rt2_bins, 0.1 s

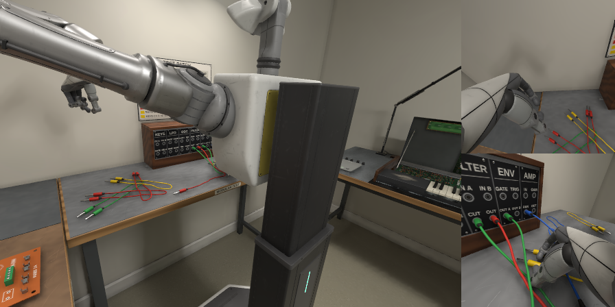R 523 -191 13, 50 20 -84, 51 -85 11, 5, tips 17 35 123, 19 66 124, 7 47 80, -11 43 71. L 503 375 334, 12 -23 -97, -88 -47 0, 5, tips 17 -35 122, 19 -66 123, 7 -47 80, -11 -43 71. Base. Camera -348 484 451, 71 -63 -32, -65 -76 6

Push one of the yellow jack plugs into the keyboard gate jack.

0 128 128 127 128 128 128 244 128 128 128 128 128 128 128 128 128 128 128 128 128 128 128 128 128 128 243 128 128 128 128 128 128 128 128 128 128 128 128 128 128 128
